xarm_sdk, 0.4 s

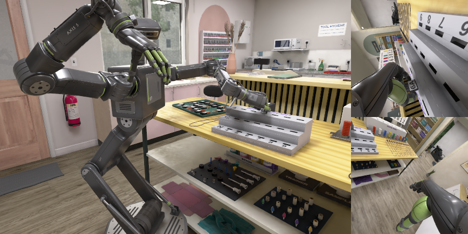R 290 -424 351, 0 0 -100, 100 0 0, 96, tips 15 -12 123, 21 106 124, 4 106 125, -13 107 122, -28 104 102. L 621 184 133, 38 74 -55, -89 45 -1, 21, tips 14 -22 124, 14 -73 125, 6 -43 67, -10 -41 59, -22 -41 53. Base. Camera 582 -987 421, -34 90 -28, 94 35 -2
right.set_servo_cartesian([289.6, -424.1, 350.7, -179.9, -0.1, 90.0])
right.set_gripper_position(850)
right.move_thumb(14.9, -12.0, 123.1)
right.move_index(21.1, 105.6, 124.2)
right.move_middle(3.9, 106.3, 125.3)
right.move_ring(-12.5, 106.7, 121.6)
right.move_little(-28.2, 104.4, 102.2)
left.set_servo_cartesian([621.0, 184.1, 133.4, -179.2, 56.6, -116.1])
left.set_gripper_position(189)
left.move_thumb(14.3, -21.8, 124.2)
left.move_index(14.4, -72.8, 125.4)
left.move_middle(6.1, -43.5, 66.6)
left.move_ring(-9.7, -40.8, 58.7)
left.move_little(-22.1, -41.4, 52.7)
base.move(0.0, 0.0, 0.0)

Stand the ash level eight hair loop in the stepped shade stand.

right.set_servo_cartesian([289.8, -424.4, 350.7, -180.0, -0.1, 90.0])
left.set_servo_cartesian([592.9, 167.2, 156.7, -180.5, 50.6, -118.6])
left.set_gripper_position(201)
left.move_thumb(15.2, -20.7, 124.2)
left.move_index(14.4, -73.0, 125.4)
left.move_middle(6.1, -42.6, 72.6)
left.move_ring(-9.7, -40.4, 63.0)
left.move_little(-21.3, -39.2, 58.4)
base.move(-0.1, 0.1, 0.0)
